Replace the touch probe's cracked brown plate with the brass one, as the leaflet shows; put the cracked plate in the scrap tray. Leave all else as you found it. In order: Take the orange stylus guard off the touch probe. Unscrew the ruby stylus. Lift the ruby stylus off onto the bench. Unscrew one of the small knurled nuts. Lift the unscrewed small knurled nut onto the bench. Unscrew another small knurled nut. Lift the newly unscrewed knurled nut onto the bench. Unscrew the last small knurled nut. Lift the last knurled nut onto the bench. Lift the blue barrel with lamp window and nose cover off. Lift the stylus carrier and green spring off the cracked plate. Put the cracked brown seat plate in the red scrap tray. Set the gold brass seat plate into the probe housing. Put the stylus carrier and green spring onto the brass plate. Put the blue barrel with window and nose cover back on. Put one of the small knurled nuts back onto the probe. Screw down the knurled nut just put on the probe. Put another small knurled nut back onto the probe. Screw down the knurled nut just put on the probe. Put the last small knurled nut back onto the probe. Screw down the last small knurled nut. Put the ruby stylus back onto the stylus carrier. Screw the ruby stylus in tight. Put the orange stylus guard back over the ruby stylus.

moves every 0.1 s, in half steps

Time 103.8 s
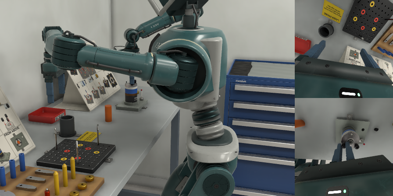C516 R483609694499600500489500599013e552526706 L421595586500600500490500400110e448543516

R500498500500388500500
R500498500500388500500
R500498500500386500500
R500498500500386500500
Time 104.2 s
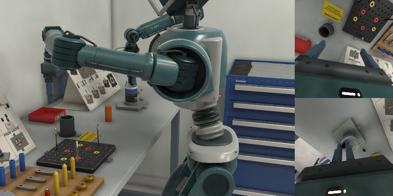C516 R483609694499600500420499560013e553529708 L421595586500600500490500400110e448543516

R500498500500386500500
R500498500500386500500
R500498500500386500500
R499498499500388500500
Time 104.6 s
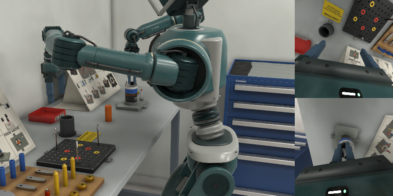C516 R483609694499600500402499481013e554532708 L421595586500600500490500400110e448543516

R499498499500386500500
R499498499500386500500
R500498500500386500500
R500498500500394500510
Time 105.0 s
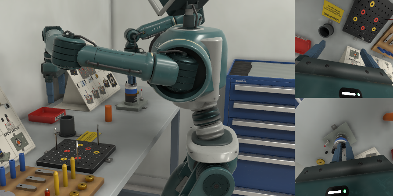C516 R484609694499600500448499415013e554534709 L421595586500600500490500400110e448543516

R499498499500432500500
hold
R500502500500496500500
R500502500500508500500
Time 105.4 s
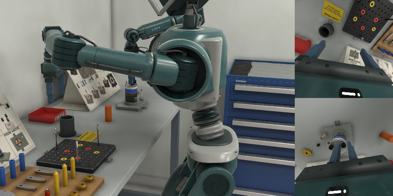C516 R483609694499600500476499403023e555534709 L421595586500600500490500400110e448543516

R500500500500546500500
R500500500500588500500
R500500500500608500500
R501500501500612500500
